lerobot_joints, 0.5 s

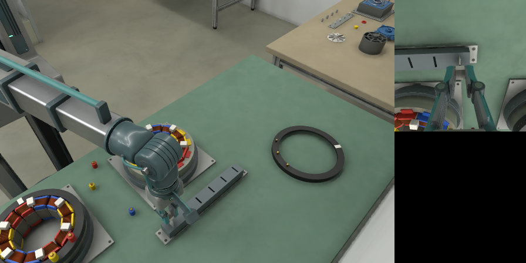R joints -14 91 131 131 0 -91 14, 750 175 90, 0 0 -100, 0 -100 0, 15. Torso joints 658. Base. Camera 1066 -15 767, -51 47 -73, 69 73 -1
{"j1.pos": -14.0, "j2.pos": 90.7, "j3.pos": 131.1, "j4.pos": 131.0, "j5.pos": 0.1, "j6.pos": -90.8, "j7.pos": 14.1, "grip.pos": 15, "t1.pos": 658.3, "forward.pos": 0.0, "left.pos": 0.0, "turn_left.pos": 0.0}

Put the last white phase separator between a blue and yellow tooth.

{"j1.pos": -15.5, "j2.pos": 97.5, "j3.pos": 118.3, "j4.pos": 118.3, "j5.pos": 0.0, "j6.pos": -97.4, "j7.pos": 29.9, "grip.pos": 0, "t1.pos": 658.2, "forward.pos": 0.0, "left.pos": 0.2, "turn_left.pos": 0.0}
